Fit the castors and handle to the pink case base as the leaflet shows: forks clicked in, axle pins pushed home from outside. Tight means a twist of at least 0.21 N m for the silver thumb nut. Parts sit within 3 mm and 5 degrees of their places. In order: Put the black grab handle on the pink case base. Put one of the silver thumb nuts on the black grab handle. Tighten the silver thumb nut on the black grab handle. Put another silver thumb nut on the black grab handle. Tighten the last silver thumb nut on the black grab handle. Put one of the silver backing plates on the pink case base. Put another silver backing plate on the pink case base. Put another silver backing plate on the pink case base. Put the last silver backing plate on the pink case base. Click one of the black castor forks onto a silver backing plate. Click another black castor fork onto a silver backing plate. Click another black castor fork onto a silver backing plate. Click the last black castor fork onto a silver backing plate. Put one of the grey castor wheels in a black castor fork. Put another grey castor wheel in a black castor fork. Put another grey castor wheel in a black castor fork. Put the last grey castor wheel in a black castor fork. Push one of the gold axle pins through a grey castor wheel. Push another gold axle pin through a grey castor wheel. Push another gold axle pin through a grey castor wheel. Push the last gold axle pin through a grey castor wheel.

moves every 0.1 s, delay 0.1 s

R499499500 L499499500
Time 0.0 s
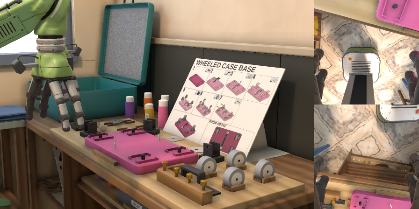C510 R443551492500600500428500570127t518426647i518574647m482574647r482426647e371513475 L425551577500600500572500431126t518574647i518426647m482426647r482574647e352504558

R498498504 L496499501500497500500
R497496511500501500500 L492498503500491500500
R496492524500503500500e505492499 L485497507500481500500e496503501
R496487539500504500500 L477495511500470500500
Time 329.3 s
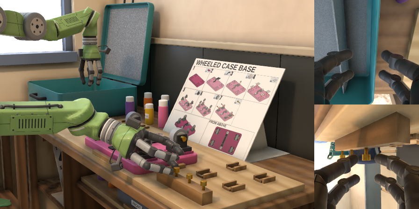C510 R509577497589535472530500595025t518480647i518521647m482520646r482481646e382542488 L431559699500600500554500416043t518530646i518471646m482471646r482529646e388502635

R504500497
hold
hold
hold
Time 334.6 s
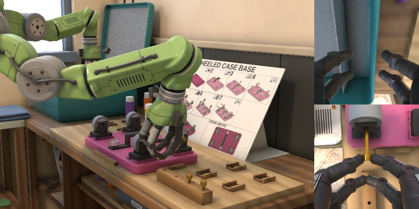C510 R501576512481594529585501552008t518490646i518513646m482504643r482494643e436529496 L431559699500600500554500416043t518530646i518471646m482471646r482529646e388503635

hold
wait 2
R498500501
R497500502
R496500503
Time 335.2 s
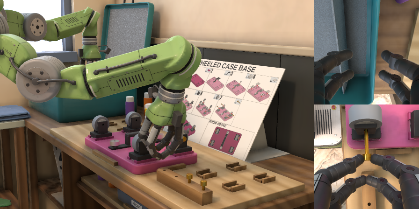C510 R500576513481594529585501552008t518490646i518513646m482504643r482494643e436529496 L431559699500600500554500416043t518530646i518471646m482471646r482529646e388503635

R497499504
hold
hold
hold
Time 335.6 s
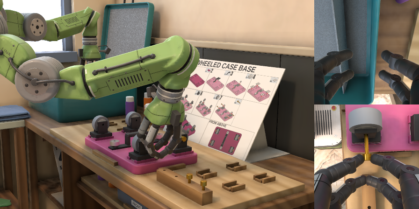C510 R500576514481594529585501552008t518490646i518513646m482504643r482494643e435529496 L431559699500600500554500416043t518530646i518471646m482471646r482529646e388503635

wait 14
R498499500
R497499502
R495499505
R495499507
R495499507e496499502
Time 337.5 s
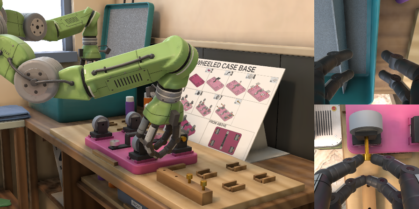C510 R499576515481594529585501552008t518490646i518513646m482504643r482494643e434529497 L431559699500600500554500416043t518530646i518471646m482471646r482529646e388503635

R495500506e496499502
R495500505e496500502
R495500505e497502502
R496499505e498502502
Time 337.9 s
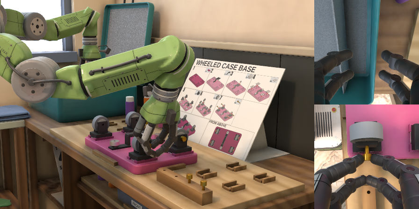C510 R497576518481594529585501552008t518490646i518513646m482504643r482494643e432529498 L431559699500600500554500416043t518530646i518471646m482471646r482529646e388502635

R497499505e498501501
R497499504501500500500e499501501
Re499500501
hold
